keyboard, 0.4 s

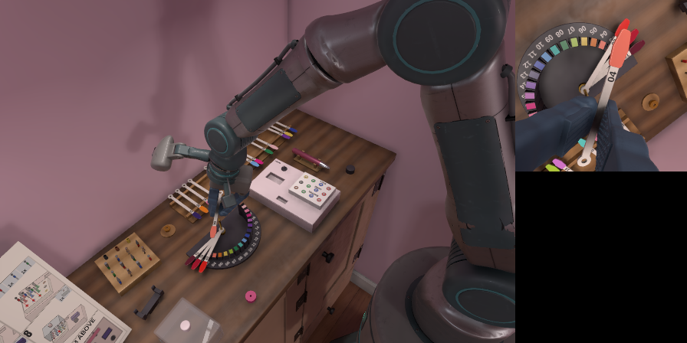R -135 641 489, -26 96 3, -96 -26 7, 7. Camera 768, -4 73 69, 100 6 0

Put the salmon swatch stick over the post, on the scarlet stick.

> a15 f35 s29 e4 j1 x2
